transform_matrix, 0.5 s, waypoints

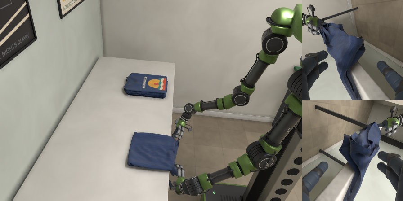R 521 -146 -7, 31 87 -37, -31 47 83, 92, tips 0 -55 145, 12 54 147, -12 54 147. L 524 142 -7, 30 -88 -38, 31 46 -83, 92, tips 0 55 146, 12 -54 147, -12 -54 147. Base. Camera 631 1045 1175, 4 -80 -59, -99 -9 5
right matrix: -0.897 -0.313 0.313 0.521 0.142 0.467 0.873 -0.146 -0.419 0.827 -0.374 -0.007; gripper: 0.092; thumb: 0.000 -0.055 0.145; index: 0.012 0.054 0.147; middle: -0.012 0.054 0.147
left matrix: -0.900 0.314 0.301 0.524 -0.131 0.465 -0.876 0.142 -0.415 -0.828 -0.377 -0.007; gripper: 0.092; thumb: 0.000 0.055 0.146; index: 0.012 -0.054 0.147; middle: -0.012 -0.054 0.147
base: 0.000 0.000 0.000

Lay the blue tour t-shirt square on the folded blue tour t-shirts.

right matrix: -0.896 -0.314 0.314 0.522 0.142 0.466 0.873 -0.105 -0.421 0.827 -0.373 -0.007; index: 0.012 0.055 0.147
left matrix: -0.900 0.316 0.301 0.524 -0.132 0.460 -0.878 0.100 -0.416 -0.830 -0.372 -0.006; gripper: 0.093
